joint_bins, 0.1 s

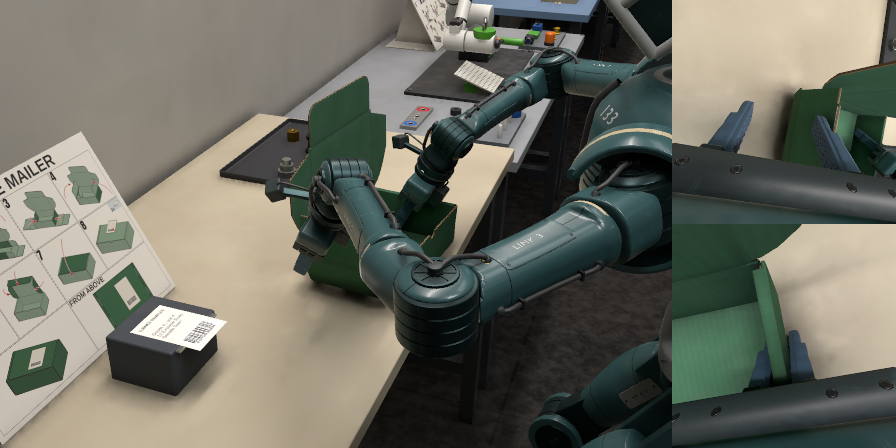R joints 80 38 -98 109 51 -74 78, 500 -131 21, 45 -2 -89, 1 -100 2, 13. L joints 77 64 -78 114 78 -56 56, 506 208 127, 46 -39 -80, -1 -90 43, 67. Torso joints 336. Base. Camera -44 1186 752, 41 -79 -46, -89 -46 -1

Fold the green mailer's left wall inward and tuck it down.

128 128 128 128 128 128 128 29 129 123 128 129 124 126 134 167 128 128 128 128
